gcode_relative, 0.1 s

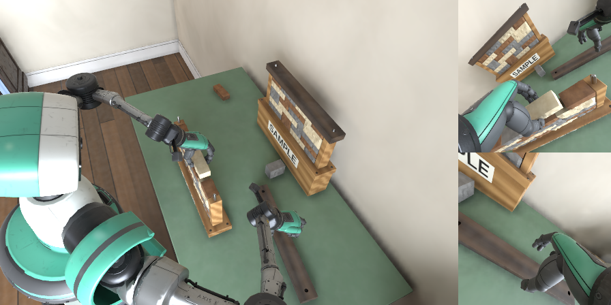R 468 -361 878, -1 0 -100, 85 -52 0, 75, tips 15 2 124, 24 91 126, 6 91 125, -10 40 66, -21 39 60. L 419 -29 1013, 0 0 -100, -91 41 0, 38, tips 15 -19 124, 24 -72 125, 7 -72 125, -10 -43 56, -22 -42 51. Base. Camera 13 -519 1837, 47 42 -78, 66 -75 0

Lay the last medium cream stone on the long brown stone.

T2 G91 G1 X-0.3 Y-0.1 Z-4.3 A0.5 B0.1 C0.2 S23.0
